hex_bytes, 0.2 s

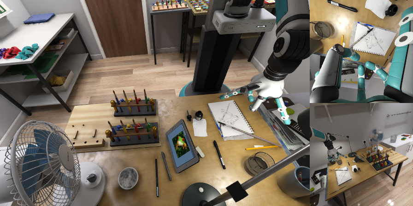R 360 470 369, 0 100 1, 57 -1 82, 22, tips 0 -19 133, 113 -37 129, 11 15 132, -11 15 133, -113 -37 129. Base. Camera 668, -5 76 65, 100 7 0

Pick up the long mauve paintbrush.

7D07BFA2D7FA7FE797DC8800800800800800800800800800800800800800800800800800800
